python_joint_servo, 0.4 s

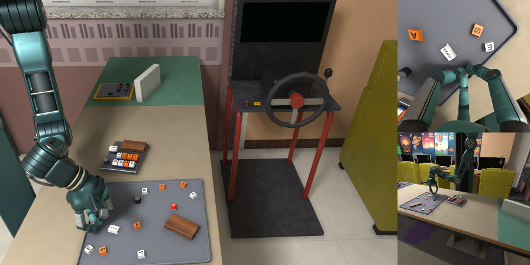R joints 107 14 105 41 -106 116, 38 -380 828, 0 0 -100, -90 44 0, 5, tips 0 -5 151, 12 7 152, -12 7 152. Torso joints 650. Base. Camera -61 -949 1495, 50 64 -58, 79 -62 1
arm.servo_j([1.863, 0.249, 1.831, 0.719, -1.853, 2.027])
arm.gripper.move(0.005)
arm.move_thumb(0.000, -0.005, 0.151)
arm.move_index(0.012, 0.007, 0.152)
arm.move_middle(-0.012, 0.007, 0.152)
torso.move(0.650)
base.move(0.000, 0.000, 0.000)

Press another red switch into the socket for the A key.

arm.servo_j([1.780, 0.236, 2.005, 0.751, -1.952, 2.145])
arm.gripper.move(0.000)
arm.move_thumb(0.000, -0.003, 0.150)
arm.move_index(0.006, 0.004, 0.150)
arm.move_middle(-0.007, 0.004, 0.149)
